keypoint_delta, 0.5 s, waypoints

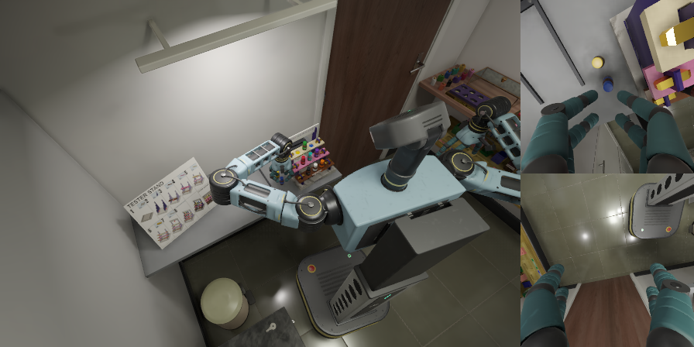R 709 846 670, 0 100 0, -96 0 -28, 112, tips 19 -66 131, 19 66 131, -19 66 131, -19 -66 131. L 20 975 685, 0 100 0, 100 0 5, 25, tips 19 21 131, 19 -20 131, -19 -20 131, -19 20 131. Base. Camera 1061, -6 81 59, 100 8 0

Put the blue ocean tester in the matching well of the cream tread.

R500500500t500500500i500500500m500500500r500500500 L500536500496500500505500501t500500500i500500500m500500500r500500500 B500500500
